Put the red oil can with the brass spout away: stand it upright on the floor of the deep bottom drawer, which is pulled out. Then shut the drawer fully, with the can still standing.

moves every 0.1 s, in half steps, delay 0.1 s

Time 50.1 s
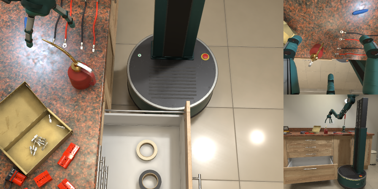C564 R417739430494600501547502588148t500416653i573542653m427542653e481713469

hold
R505496494502496502500t500503501i497498501m503498501
R511492487508490505500t500509503i489494504m511494504
R527486477513482509500t500504501i495497502m505497502
R542480462518474516500t500508502i489494503m511494503
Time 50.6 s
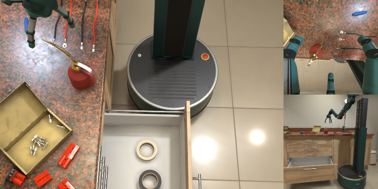C564 R418738428491599505543499590140t500421654i567539655m433539655e481713468

R553480455524468521500t500495498i506503497m494503497
R560484452526466523500
R564494451526464523500
R563504453526464523500
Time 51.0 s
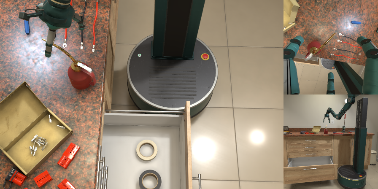C564 R429734419473595517521488597145t500418653i569540653m431540653e489716460

R563516457526464523500
R565526459526464523500
R567538461524464523500
R566548463523462525500
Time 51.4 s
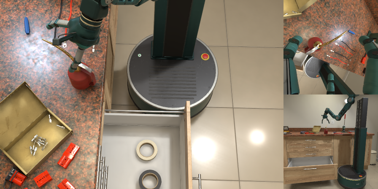C564 R442738409452584524498471596148t500417653i572541652m429541652e502721455

R566558469523462525500
R565566473521462524500
R560570480521464524500
R554566486520466522500
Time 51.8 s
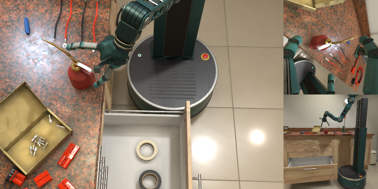C564 R456750403431569521479453586148t500417653i572541652m428541652e517729458

R545554491514470518500
R532538497509478513500
R518520500505488509500
hold
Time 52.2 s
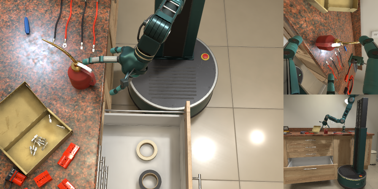C564 R464760401419558513470442575148t500417653i572541652m428541652e526734466

hold
hold
hold
R492506501
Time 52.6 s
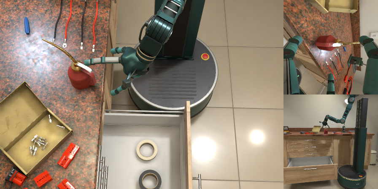C564 R464760401419557512470441575148t500417653i572541652m428541652e527734467

R480514502
R466524502
R455532503
R447540506
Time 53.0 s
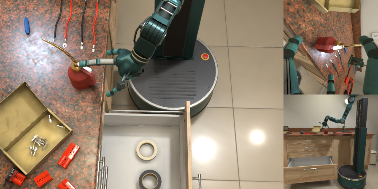C564 R459764401419557513470441575148t500417653i572541652m428541652e525734467

R443542506500500498500
R443540506
R447536506
R453534509
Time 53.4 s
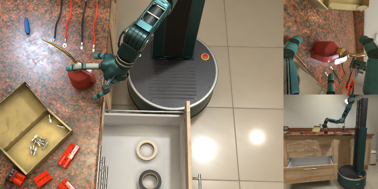C564 R447773402419558513470441575148t500417653i572541652m428541652e521733466

R457532507
R465524504
R475518503
R490510503
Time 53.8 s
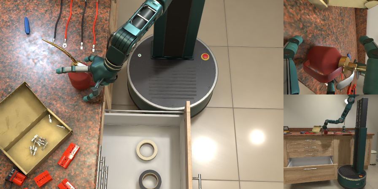C564 R438779404419558513470441575148t500417653i572541652m428541652e516731465

R498502502
hold
hold
Rt500503500i497498500m503498500
Rt500505500i495497500m505497500
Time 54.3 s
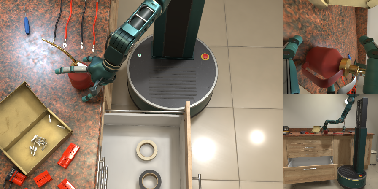C564 R437780404419558513470441575148t500417653i572541652m428541652e516731465

Rt500505500
Rt500504500i496497500m504497500
Rt500503500i496497500m504497500
Ri496497500m504497500
Rt500503500i496497500m504497500
Rt500503500i496497500m504497500
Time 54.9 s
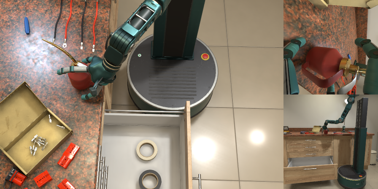C564 R437780404419558513470441575129t500425653i562536652m438536652e516731465

Rt500503500i496497500m504497500
Rt500503500i495497500m505497500
Rt500504500i495497500m505497500
Rt500504500i495497500m501500500
Rt500504499i495497500
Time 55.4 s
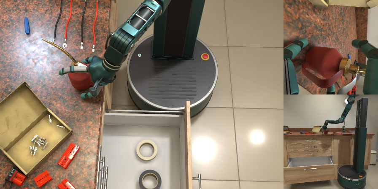C564 R437780404419558513470441575117t500430653i556532652m442533652e516731465

Rt500504499i495497500
Rt500504500i495497500
Rt500504500i495497500
Rt500504500i495497500
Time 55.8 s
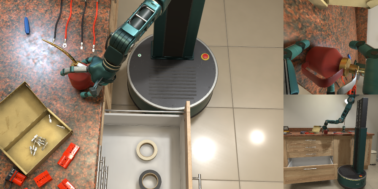C564 R437780404419558513470441575110t500435652i550529652m442534652e516731465

Rt500504500i495497500
Rt500503500i495497500
Rt500503500i496497500
Rt500503500i496497500
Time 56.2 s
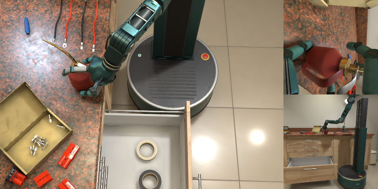C564 R437780404419558513470441575103t500440652i545526652m442534652e516731465

Rt500503500i496497500
Rt500503500i496498500
Rt500503500i496498500
Rt500503500i496498500
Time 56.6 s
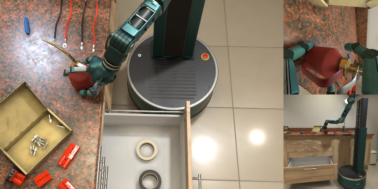C564 R437780404419558513470441575097t500443652i540523652m442534652e516731465

Rt500503500i496498500
Rt500504500i496498500
Rt500505500i496498500
Rt500505500i496498500
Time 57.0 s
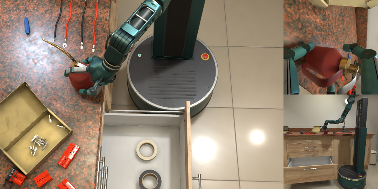C564 R437780404419558513470441575091t500447652i536521652m442534652e516731465

Rt500505500i496498500
Rt500505500i496498500
Rt500505500i496498500
Rt500505500i496498500
